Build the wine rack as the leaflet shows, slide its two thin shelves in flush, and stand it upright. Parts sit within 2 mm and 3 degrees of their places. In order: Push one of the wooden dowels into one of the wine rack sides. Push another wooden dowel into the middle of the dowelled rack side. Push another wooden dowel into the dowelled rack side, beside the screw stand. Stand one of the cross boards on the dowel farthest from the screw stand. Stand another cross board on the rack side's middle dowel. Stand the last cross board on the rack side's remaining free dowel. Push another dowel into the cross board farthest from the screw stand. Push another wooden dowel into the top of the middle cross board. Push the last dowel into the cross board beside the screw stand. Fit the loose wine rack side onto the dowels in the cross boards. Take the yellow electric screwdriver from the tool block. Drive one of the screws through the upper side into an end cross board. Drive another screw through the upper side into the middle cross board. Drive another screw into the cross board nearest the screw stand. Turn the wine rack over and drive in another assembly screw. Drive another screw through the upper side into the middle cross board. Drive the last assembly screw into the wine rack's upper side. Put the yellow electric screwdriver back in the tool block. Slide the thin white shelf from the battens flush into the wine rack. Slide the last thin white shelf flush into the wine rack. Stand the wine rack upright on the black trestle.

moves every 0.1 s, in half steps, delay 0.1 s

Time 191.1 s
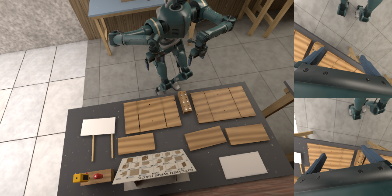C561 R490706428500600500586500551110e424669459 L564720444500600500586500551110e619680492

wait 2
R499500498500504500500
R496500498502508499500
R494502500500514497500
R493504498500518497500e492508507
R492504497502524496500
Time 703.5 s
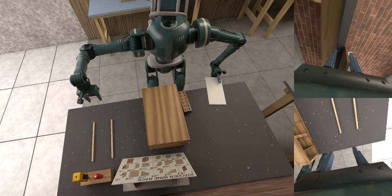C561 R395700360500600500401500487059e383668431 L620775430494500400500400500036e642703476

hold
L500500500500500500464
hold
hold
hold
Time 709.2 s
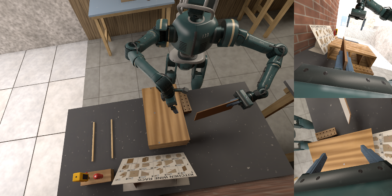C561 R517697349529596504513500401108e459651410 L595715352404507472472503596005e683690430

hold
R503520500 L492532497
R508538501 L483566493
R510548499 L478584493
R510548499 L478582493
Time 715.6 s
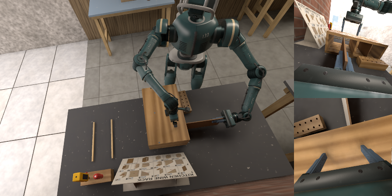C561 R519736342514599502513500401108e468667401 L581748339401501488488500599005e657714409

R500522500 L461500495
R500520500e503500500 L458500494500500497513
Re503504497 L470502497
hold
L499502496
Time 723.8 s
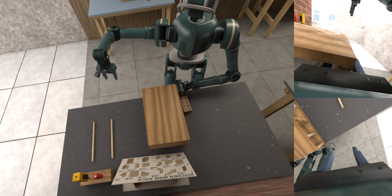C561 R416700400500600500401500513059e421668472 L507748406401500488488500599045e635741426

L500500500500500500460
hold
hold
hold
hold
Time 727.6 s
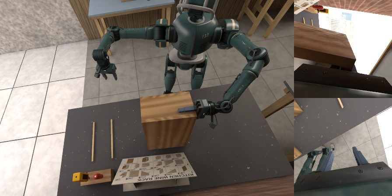C561 R416700400500600500401500513059e421668472 L517672322401502490497400510016e617651384

L512508465515496505500
L506506479511500506500
L502502493507504505500
hold
hold
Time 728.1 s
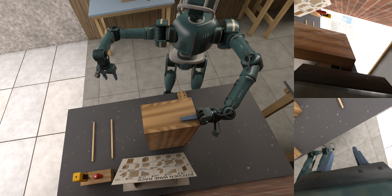C561 R416700399500600500401500513059e421668472 L519674313401502486498400501016e613657382

hold
L500494503500500500500
hold
hold
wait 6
L500498503500500500510
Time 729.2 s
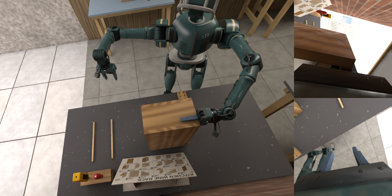C561 R416700399500600500401500513059e421668472 L519674312401502486498400500016e613657382

L500498503500500500509
hold
hold
L500504500500500500517
hold
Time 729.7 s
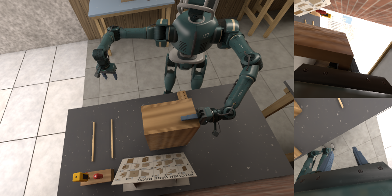C561 R416700400500600500401500513059e421668472 L519673313401501486498400500025e613657382

hold
L502504499
L502504499500500500504
L504504502
L507504505500504503500
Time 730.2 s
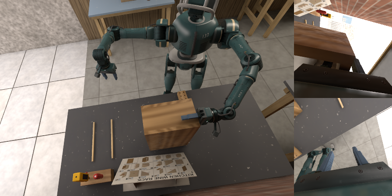C561 R416700400500600500401500513059e421668472 L519674313401501486499400500046e613657382

L524502506501504504500
L546502507
L577498509500500500500
L601498512
L611500512
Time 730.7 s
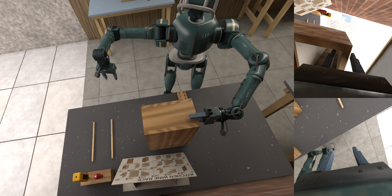C561 R416700400500600500401500513059e421668472 L531674315401500488500400500046e622657383

L613500513
L594500513e575504525
L575500509e558512521
L542502506
hold
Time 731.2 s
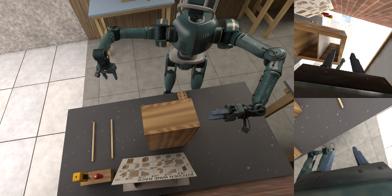C561 R416700400500600500401500513059e421668472 L555675318401500488500400500046e643657389

L500498500
hold
hold
hold
hold
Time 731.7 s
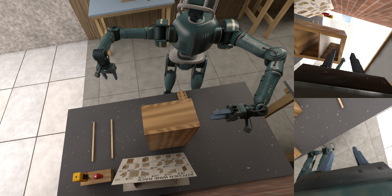C561 R416700400500600500401500513059e421668472 L556674318401500488500400500046e644657390

hold
hold
hold
hold
hold
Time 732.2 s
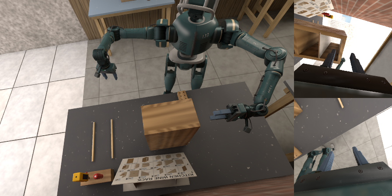C561 R416700400500600500401500513059e421668472 L556674318401500488500400500046e644657390

done
